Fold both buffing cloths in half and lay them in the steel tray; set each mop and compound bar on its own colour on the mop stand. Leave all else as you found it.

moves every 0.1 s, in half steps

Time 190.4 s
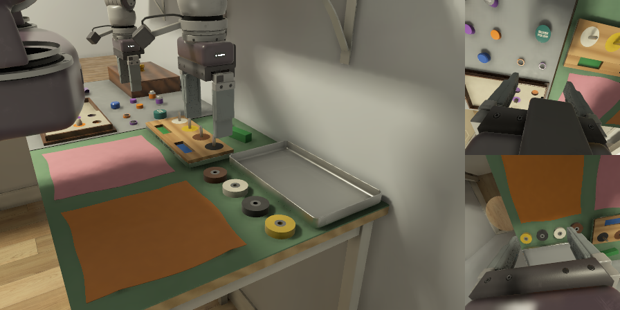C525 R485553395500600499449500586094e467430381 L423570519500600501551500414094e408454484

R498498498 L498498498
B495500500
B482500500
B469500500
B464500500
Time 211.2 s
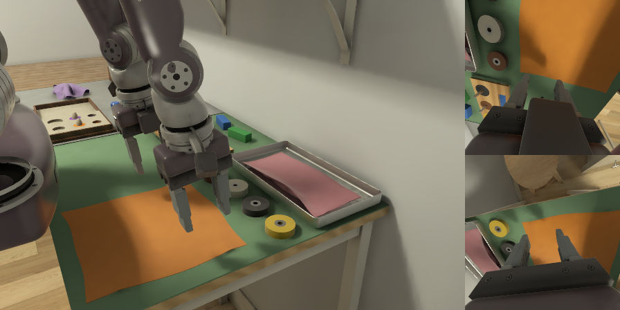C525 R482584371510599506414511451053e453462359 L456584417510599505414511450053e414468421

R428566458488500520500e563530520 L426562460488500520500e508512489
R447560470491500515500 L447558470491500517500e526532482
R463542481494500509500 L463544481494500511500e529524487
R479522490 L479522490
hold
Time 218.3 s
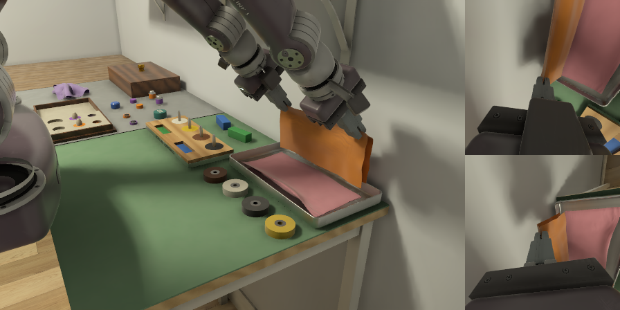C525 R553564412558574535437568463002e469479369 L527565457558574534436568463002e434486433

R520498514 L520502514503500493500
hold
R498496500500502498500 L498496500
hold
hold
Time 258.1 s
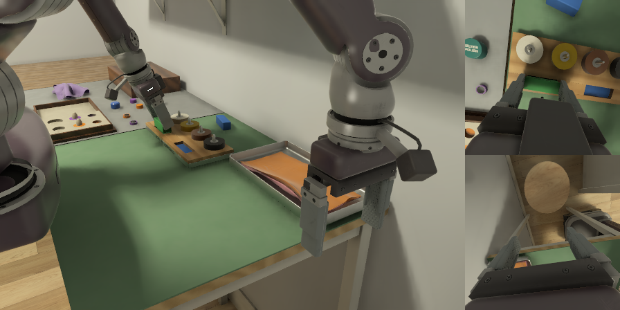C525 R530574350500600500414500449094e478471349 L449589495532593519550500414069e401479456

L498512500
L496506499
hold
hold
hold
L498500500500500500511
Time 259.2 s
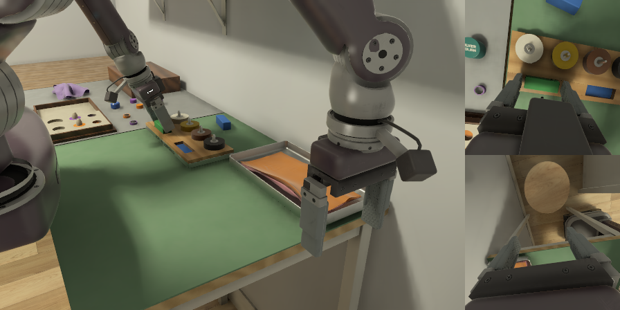C525 R530574350500600500414500449094e478471349 L449589495532593519550500414080e401479455

L524448511500504500500
L549448523500506500500
L573468534500510502500
L590490541500512500506
L596498542500512498500
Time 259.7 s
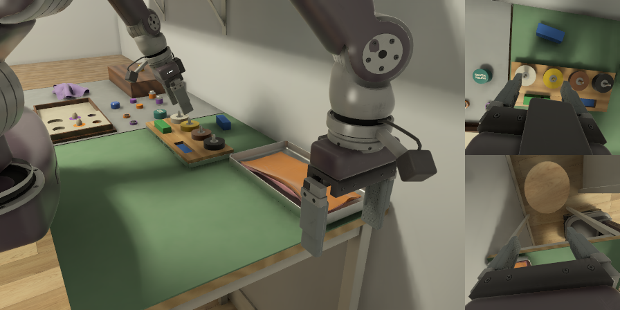C525 R530574350500600500414500449094e478471349 L464579502533593517544500410086e410475460

L596498542500512498500
L594502542500512498500
L586510539500512498500
L564520528501510496500
L537526517501506496500
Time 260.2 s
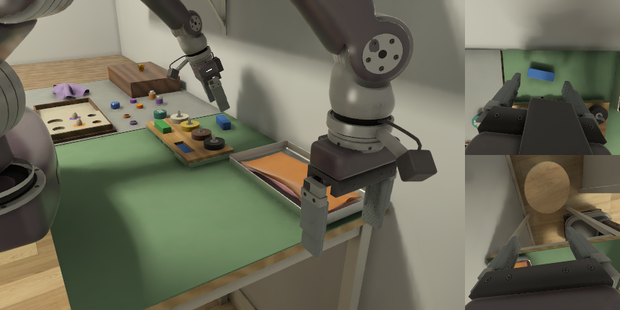C525 R530574350500600500414500449094e478471349 L488582512534593513535500406086e423489469

L515516507
L504504501
hold
hold
L498508500
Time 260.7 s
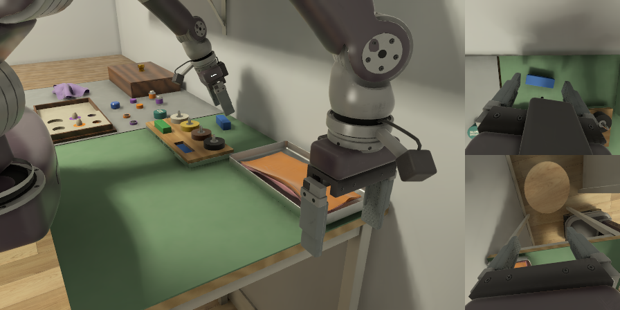C525 R530574350500600500414500449094e478471349 L490584513536593513534500406086e425492470

L498520502502500500500
L498530502
L496532499
L496528499500500500500
L498522500
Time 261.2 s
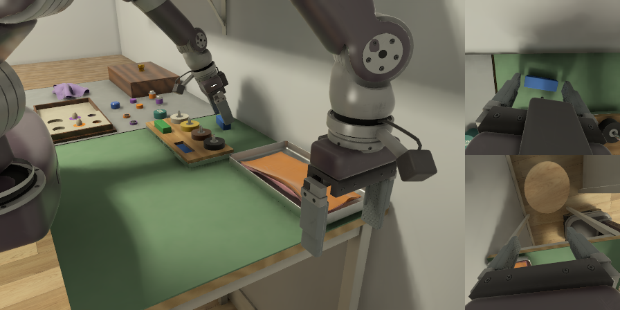C525 R530574350500600500414500449094e478471349 L490592513535593513534501406086e426496471

L498512500
hold
hold
hold
hold
L498498500500500500460
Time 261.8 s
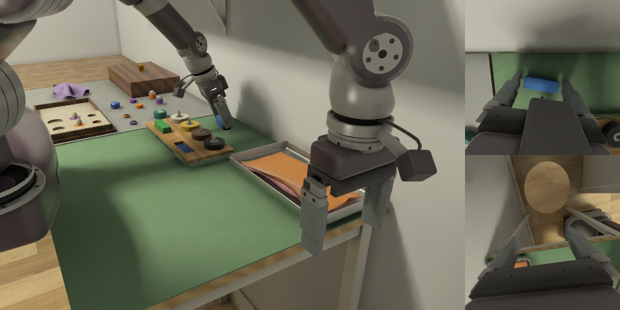C525 R530574350500600500414500449094e478471349 L490594513535593513534501406086e427497471

L498500500500500500460
L498500500500500500460
L498496500500500500490
L498478500500500500490
L498454498500500500490
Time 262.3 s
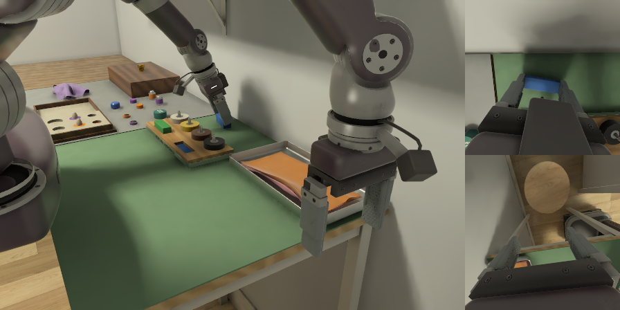C525 R530574350500600500414500449094e478471349 L490591513535593513534501406069e426496471

L494426489
L487412473500498500500
L470436443500494500500
L457470415500490500500
L451490401498490500500
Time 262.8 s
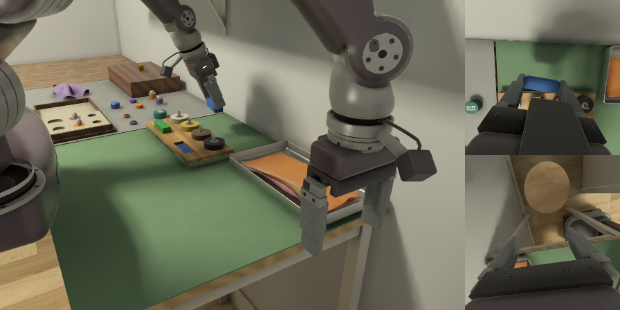C525 R530574350500600500414500449094e478471349 L483576499535592516539501408069e419480461

L450498399498490502500
L448500399500490502500
L448502399500490502500
L451512403498490502500
L455524412498490502500
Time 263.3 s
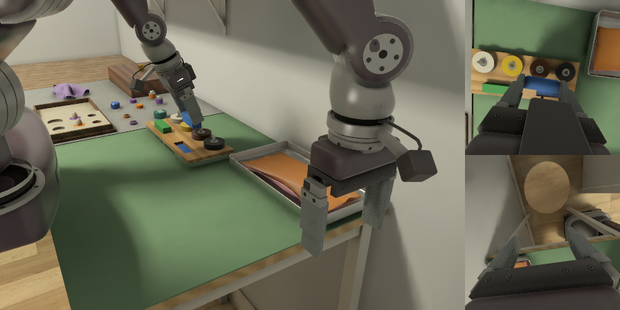C525 R530574350500600500414500449094e478471349 L470578472533593519548501412069e412471446

L465532435500492500500
L478534457500494500500
L490522480
L495508495
hold
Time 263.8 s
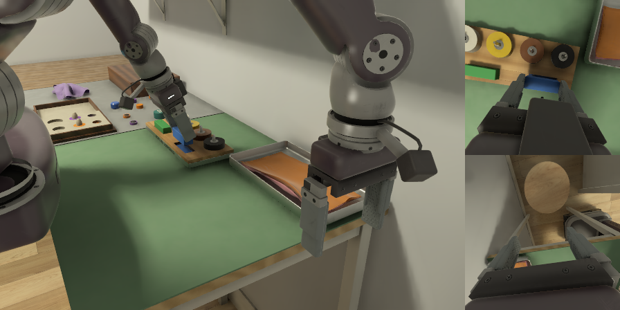C525 R530574350500600500414500449094e478471349 L466584465532593520551501414069e408475440

L498498500
hold
hold
L500510498
L503522496
L502522498
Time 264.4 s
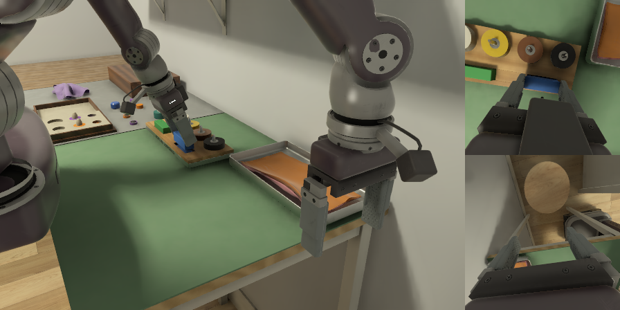C525 R530574350500600500414500449094e478471349 L467587464532593520551501414069e409477440

L498514500
L498512500
L498512500
hold
hold
hold
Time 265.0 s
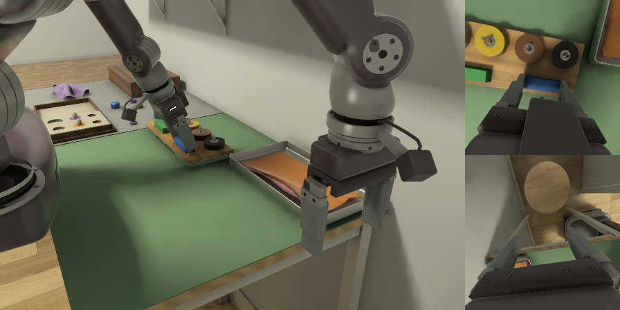C525 R530574350500600500414500449094e478471349 L467590464532593520551501414069e410481440

L498498500500500500511
hold
hold
L496494501
L496478501
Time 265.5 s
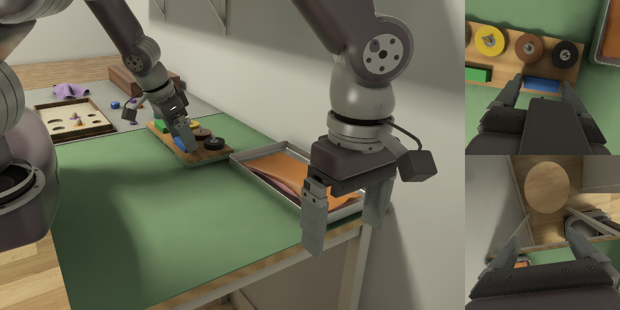C525 R530574350500600500414500449094e478471349 L467590464532593520551501414080e410480440

L491460496
L469446482
Re502500500 L443436467e443440477
Re500500500 L428436460e436434474
Re500502500 L426442460500500500514e435438476
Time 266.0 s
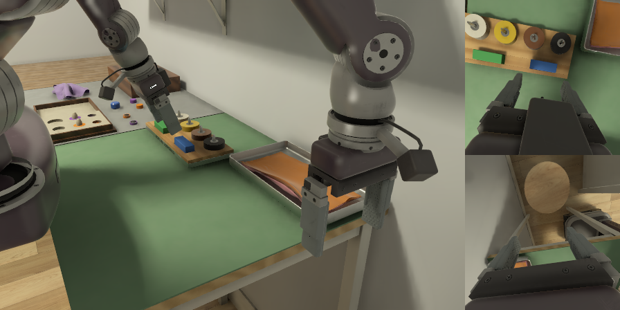C525 R530574350500600500414500449094e478471349 L457575458532592520551501414080e398467435

Re500504500 L441456467e448452482
L459470478e464470487
Re500500500 L478486488e485484495
hold
hold
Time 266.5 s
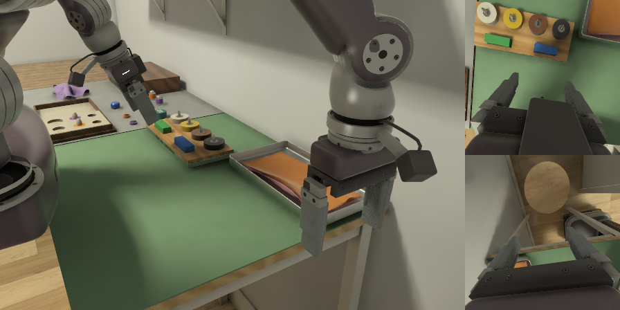C525 R530574350500600500414500449094e478471349 L448568453532593520551501414094e389459432

hold
hold
hold
hold
hold
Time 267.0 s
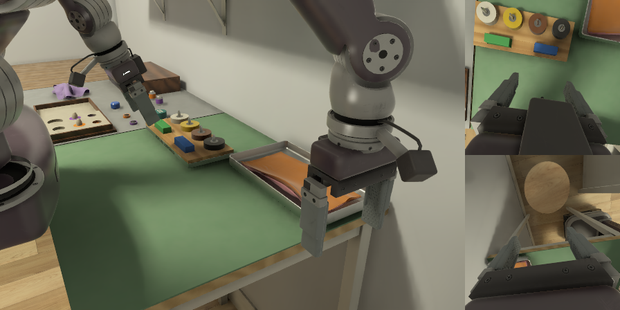C525 R530574350500600500414500449094e478471349 L448568453532593520551501414094e389459432

hold
hold
hold
hold
hold
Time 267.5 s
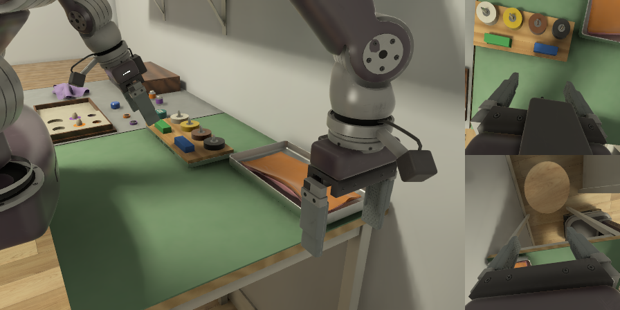C525 R530574350500600500414500449094e478471349 L448568453532593520551501414094e389459432

done
